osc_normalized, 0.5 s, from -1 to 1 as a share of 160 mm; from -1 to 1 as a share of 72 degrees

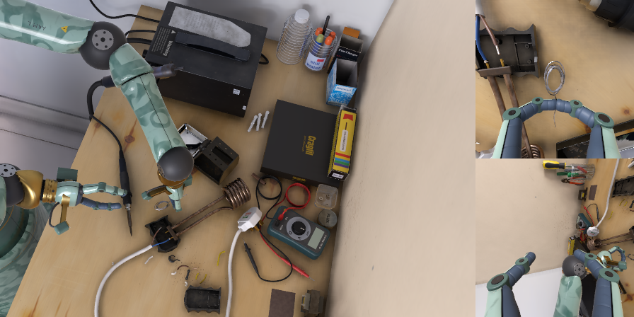R 434 -73 266, 95 23 -21, -20 -5 -98, 42, tips 0 -27 96, 0 26 97. L 498 53 26, 0 0 -100, -60 80 0, 0, tips 0 5 84, 0 -1 84. Camera 594 -419 1104, 1 50 -87, 97 22 14

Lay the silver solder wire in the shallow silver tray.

[-0.001, 0.002, 0.000, 0.000, 0.000, 0.000, -0.02, 0.000, 0.000, 0.000, 0.000, 0.000, 0.000, -0.249, 0.487, 0.122, 0.001, -0.001, -0.145, 0.99, 0.000, 0.000, 0.000, 0.000, 0.000, 0.000]
